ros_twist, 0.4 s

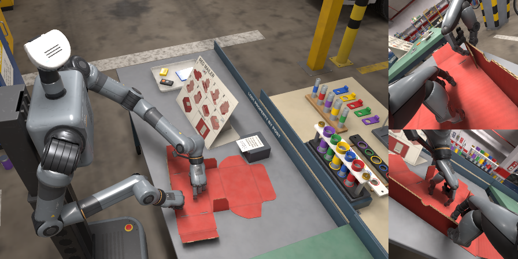R 404 -165 53, 6 13 -99, 100 4 7, 0, tips 16 33 121, 24 55 121, 6 44 68, -13 41 60. L 502 -83 18, -5 0 -100, -7 100 0, 39, tips 17 -8 123, 27 -84 125, 6 -44 75, -13 -40 67. Base. Camera 327 -996 1353, 13 69 -71, 98 -19 0

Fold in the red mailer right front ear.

right_twist: {linear: {x: -0.006, y: 0.016, z: 0.001}, angular: {x: 0.00, y: 0.00, z: 0.00}}
right_gripper: {position: 0.000}
right_thumb: {thumb_x: 0.002, thumb_y: 0.011, thumb_z: -0.002}
right_index: {index_x: 0.000, index_y: -0.014, index_z: -0.003}
right_middle: {middle_x: 0.000, middle_y: 0.000, middle_z: -0.007}
right_ring: {ring_x: 0.000, ring_y: 0.003, ring_z: -0.004}
left_twist: {linear: {x: 0.000, y: 0.000, z: 0.000}, angular: {x: 0.00, y: 0.00, z: 0.00}}
left_gripper: {position: 0.024}
left_thumb: {thumb_x: 0.000, thumb_y: 0.000, thumb_z: 0.000}
left_index: {index_x: 0.000, index_y: 0.003, index_z: 0.001}
left_middle: {middle_x: 0.000, middle_y: 0.000, middle_z: 0.000}
left_ring: {ring_x: 0.000, ring_y: 0.000, ring_z: 0.000}
cmd_vel: {linear: {x: 0.000, y: 0.000}, angular: {z: -0.002}}
